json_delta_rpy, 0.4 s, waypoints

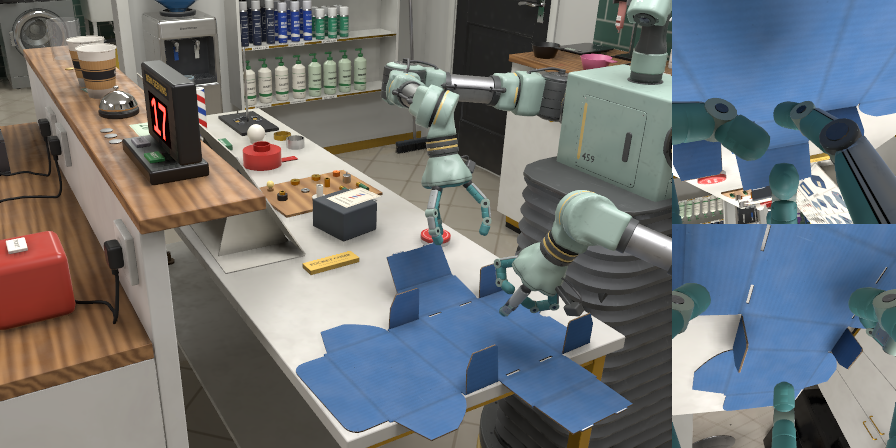R 480 -10 943, 2 35 -94, 13 93 34, 98, tips 0 -62 147, 48 28 147, -47 27 147. L 485 162 865, 20 -43 -88, 86 51 -5, 10, tips 0 0 147, 17 -9 108, -17 -10 108. Base. Camera 1259 970 1531, -43 -80 -42, -88 47 0

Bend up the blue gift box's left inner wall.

{"right": {"position": {"x": -7.2, "y": 33.4, "z": -9.1}, "rotation": {"roll": -8.3, "pitch": 1.3, "yaw": -8.3}, "grip": 0.55, "thumb": {"thumb_x": 0.0, "thumb_y": 13.5, "thumb_z": 0.1}, "index": {"index_x": -8.4, "index_y": -4.8, "index_z": 0.0}, "middle": {"middle_x": 8.2, "middle_y": -4.7, "middle_z": 0.0}}, "left": {"position": {"x": 32.1, "y": 94.9, "z": 9.5}, "rotation": {"roll": -4.6, "pitch": 19.8, "yaw": 23.3}, "thumb": {"thumb_x": 0.0, "thumb_y": 0.4, "thumb_z": 0.2}, "index": {"index_x": -0.1, "index_y": -0.3, "index_z": 0.5}, "middle": {"middle_x": 0.2, "middle_y": -0.2, "middle_z": -0.2}}, "base": {"forward": -0.1, "left": 0.1, "turn_left": 0.0}}
